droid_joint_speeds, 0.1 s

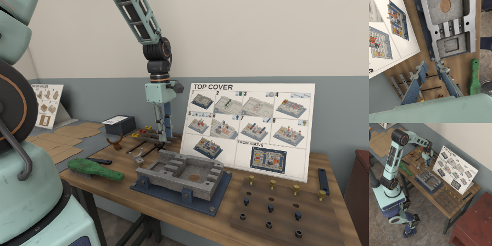R joints -26 29 -6 111 4 41 -88, 453 162 101, -1 0 -100, -96 -27 1, 27. Torso joints 383. Base. Camera 53 -311 360, 68 64 -34, 67 -74 -6

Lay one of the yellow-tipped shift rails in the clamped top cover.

[-0.54, 0.43, -0.19, -0.79, 0.14, 0.41, 0.37, 0.80, -0.004, 0.000, 0.000, 0.00]
